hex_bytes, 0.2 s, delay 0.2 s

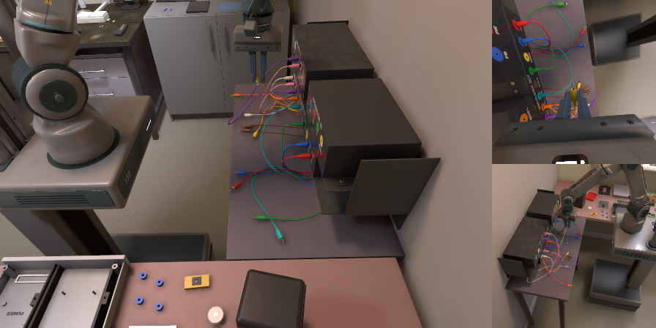R 15 388 712, -1 100 -7, -99 0 11, 11. Base. Camera 1427, -3 70 71, 100 4 0

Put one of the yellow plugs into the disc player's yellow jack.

99384488E88C82731BFFF800800800
